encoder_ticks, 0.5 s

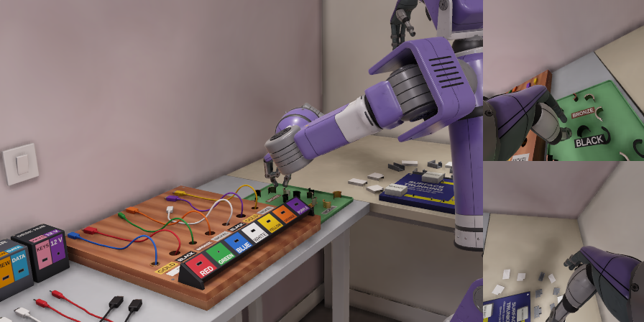R joints 134 26 -89 16 -97 107 -172, 562 -369 437, -44 18 -88, 83 -29 -47, 96, tips 15 -12 123, 21 106 124, 4 106 125, -13 107 122. L joints 75 30 -67 91 28 -95 89, 557 153 70, -5 -3 -100, -79 -61 6, 4, tips 15 -33 124, 16 -61 126, 6 -44 74, -10 -40 66. Torso joints 489. Base. Camera -763 1141 645, 80 -52 -29, -55 -83 -5
3571,2348,1040,2229,949,3263,96,96,15,-12,123,21,106,124,4,106,125,-13,107,122,2897,2389,1284,3083,2361,969,3059,4,15,-33,124,16,-61,126,6,-44,74,-10,-40,66,489,0,0,2048

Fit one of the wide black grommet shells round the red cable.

3571,2348,1040,2228,949,3263,96,96,15,-12,123,21,106,124,4,106,125,-13,107,122,2891,2349,1275,3035,2341,981,3071,5,15,-33,124,16,-61,126,6,-44,74,-10,-40,66,489,0,0,2048
